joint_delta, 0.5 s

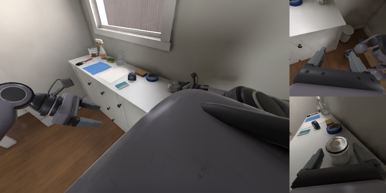R joints 116 132 -134 96 -17 11 -97, 306 -661 860, 91 -23 -35, -25 -97 -2, 94. L joints 68 1 -61 74 -84 83 -53, 405 -120 975, -34 -61 -72, -87 49 1, 76. Torso joints 360. Camera 111 -64 1289, 47 -57 -68, -77 -64 0

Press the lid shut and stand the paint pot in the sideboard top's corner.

R153539704636528507616500 L500499500499500500500500
